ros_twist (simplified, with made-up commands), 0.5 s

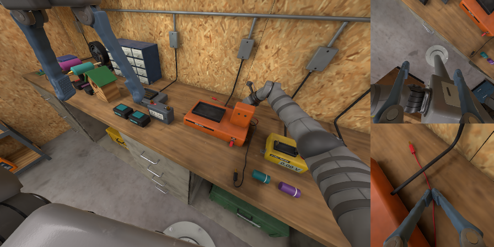R 825 -174 17, 43 38 -82, 66 -75 0, 0. L 265 213 409, 0 0 -100, 18 -98 0, 124. Camera 100 18 530, 69 15 -70, 22 -98 0

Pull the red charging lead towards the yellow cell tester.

right_twist: {linear: {x: -0.019, y: -0.071, z: 0.037}, angular: {x: -0.03, y: 0.03, z: -0.01}}
right_gripper: {position: 0.000}
left_twist: {linear: {x: 0.000, y: 0.000, z: 0.000}, angular: {x: 0.00, y: 0.00, z: 0.00}}
left_gripper: {position: 0.124}
